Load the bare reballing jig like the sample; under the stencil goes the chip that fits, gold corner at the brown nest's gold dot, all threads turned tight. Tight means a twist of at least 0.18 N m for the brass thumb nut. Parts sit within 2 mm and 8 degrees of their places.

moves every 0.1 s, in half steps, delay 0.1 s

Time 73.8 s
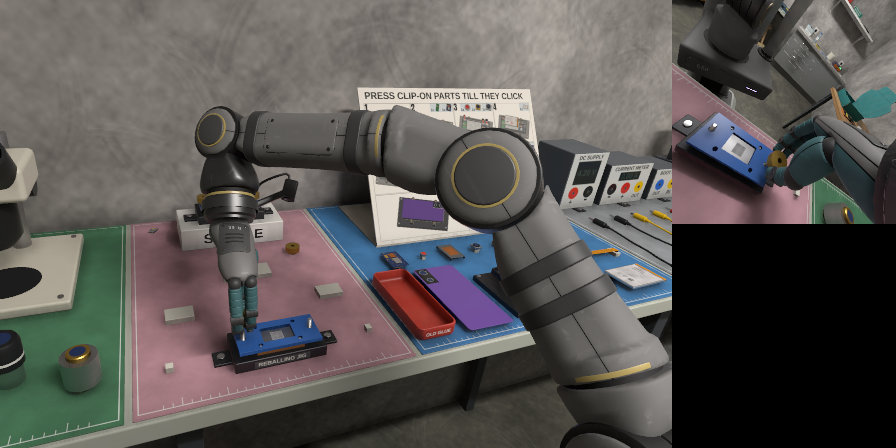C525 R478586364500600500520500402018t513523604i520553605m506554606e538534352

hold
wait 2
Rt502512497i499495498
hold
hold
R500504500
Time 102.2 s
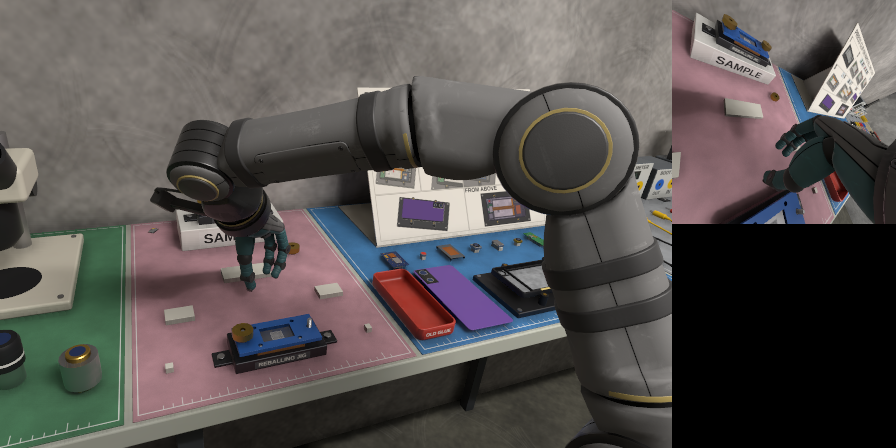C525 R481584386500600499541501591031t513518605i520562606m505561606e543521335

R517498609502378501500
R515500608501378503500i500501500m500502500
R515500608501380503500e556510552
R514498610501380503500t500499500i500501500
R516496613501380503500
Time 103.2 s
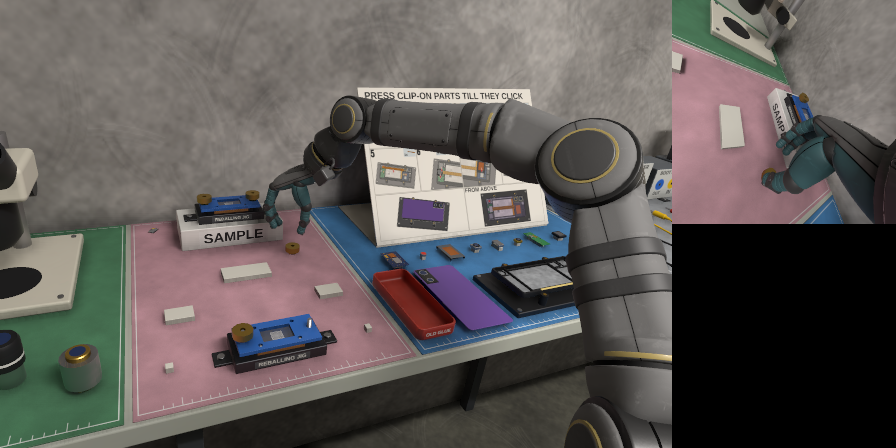C525 R486584426501600499409501541036t513515605i520564606m505563606e565533360

R506536526
hold
hold
hold
hold
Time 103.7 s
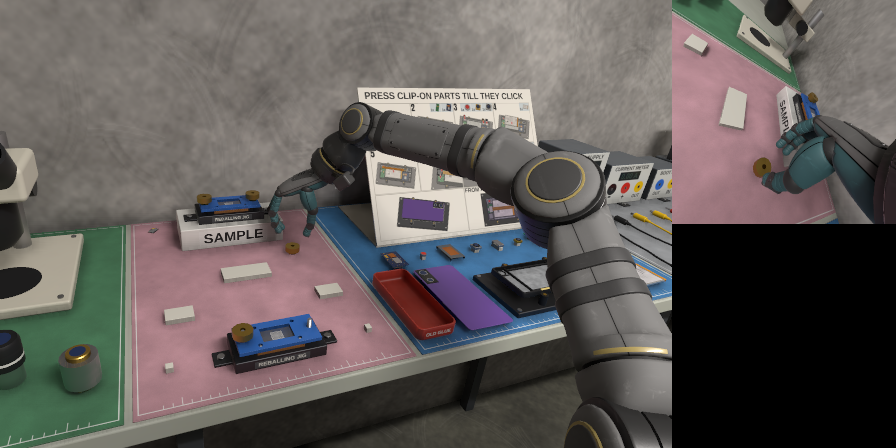C525 R487589431500600500403500525036t512515605i520564606m505563606e564544368

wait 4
R500516500
R499532502
R501542503
R500542500
R500534500
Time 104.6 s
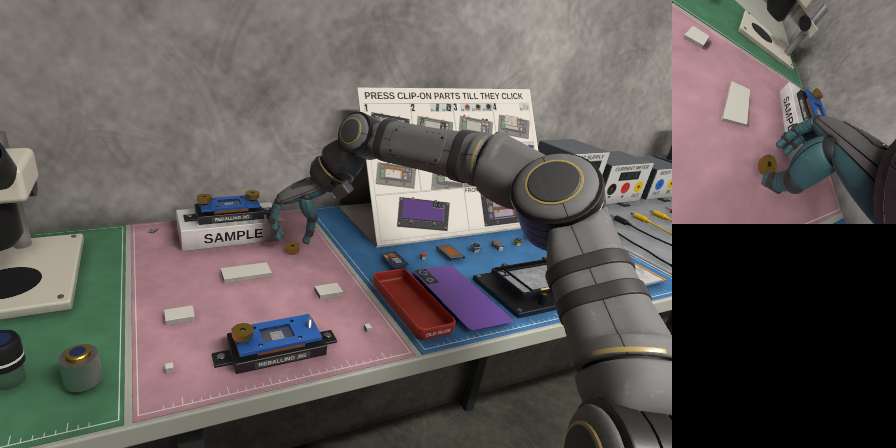C525 R487594431500600500403500525036t512515605i520564606m505563606e565545369

R500528500
hold
R500508500
hold
hold
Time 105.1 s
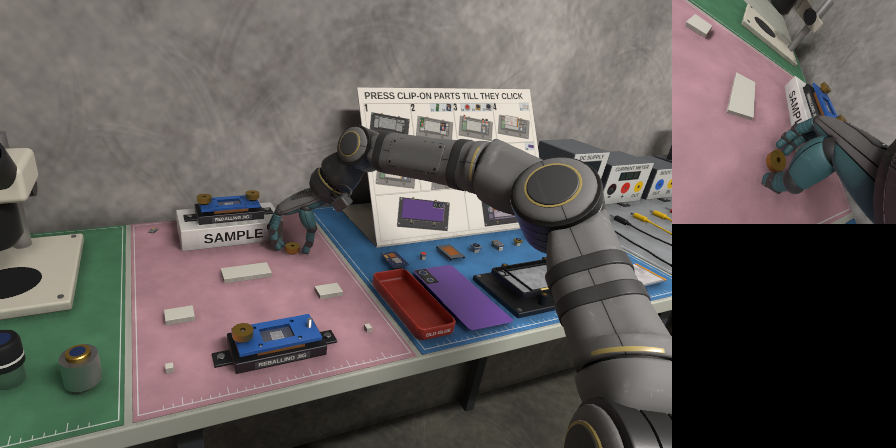C525 R487597431500600500403500525036t512515605i520564606m505563606e565546369

hold
Rt500506500i500494500m500494500
hold
Rt500506500i500494500m500494500
Rt500505500i500494500m500494500
Rt500505500i500494500m500494500
Rt500500499i500494500m500494500
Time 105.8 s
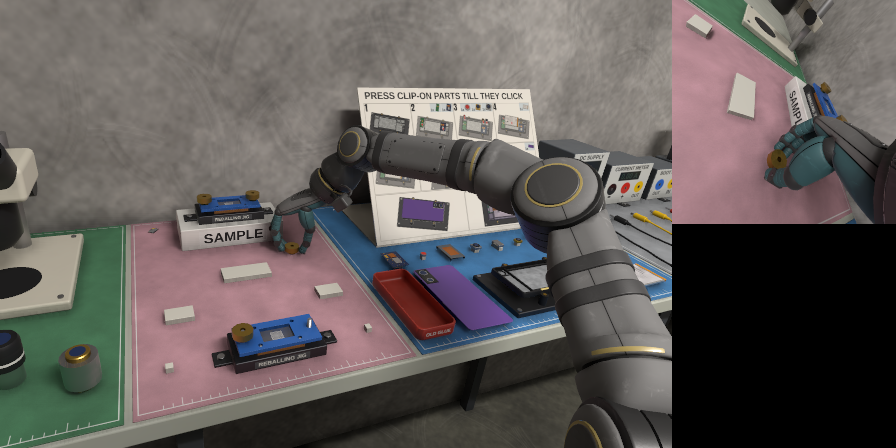C525 R487597431500600500403500525022t513522605i520557606m505556606e565546369

Rt500504498i500498499m500498498
Rt501510497i499497498m500497497
Rt501515496i499497498m500497497
Rt501513497
Rt501511498i499495499m500495499
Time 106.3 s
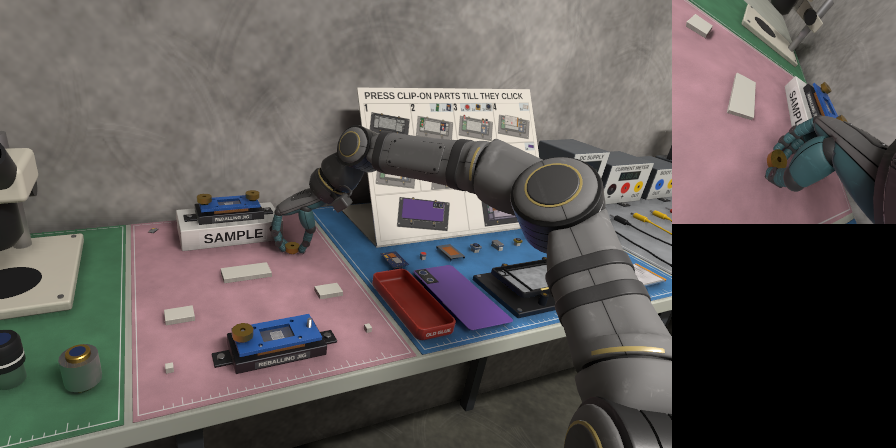C525 R487598431500600500403500525019t513523604i520555605m505554605e565546369

Rt500506499i499495499m500497499
Rm500496499
hold
hold
R500482500
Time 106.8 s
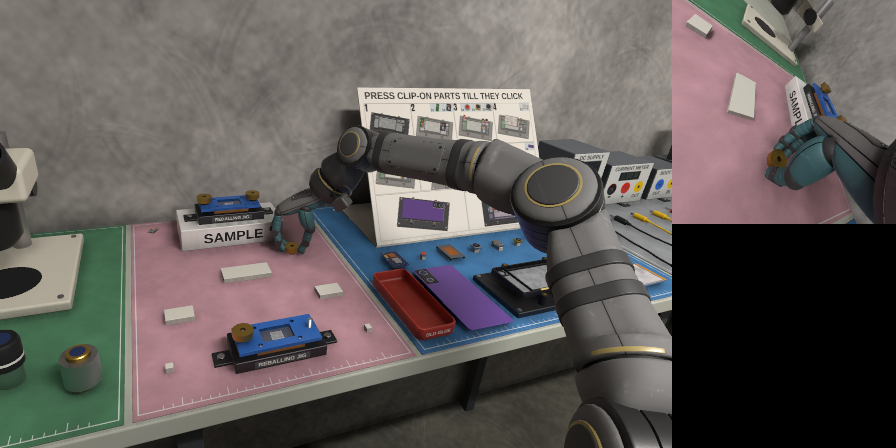C525 R487598431500600500403500525019t513523604i520555605m505554605e565546369

R500464500
R500436494500498500500
R503420484500492500500e501480487
R507428457500466500500e511488494
R513448432500436500500
